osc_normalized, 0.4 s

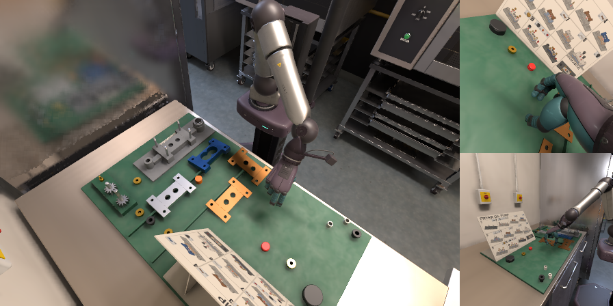R 439 339 85, 0 0 -100, 99 17 0, 36, tips 15 21 124, 23 72 125, 6 72 125, -10 40 66, -22 39 60. Base. Camera 849 449 817, -47 -38 -79, -65 76 2

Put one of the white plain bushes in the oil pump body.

[-0.186, 0.612, -0.068, 0.000, 0.000, 0.000, 0.26, 0.000, 0.000, 0.000, 0.000, 0.000, 0.000, 0.000, 0.000, 0.000, 0.000, 0.000, 0.000, 0.000, 0.000, 0.000, 0.000, 0.000, 0.000]
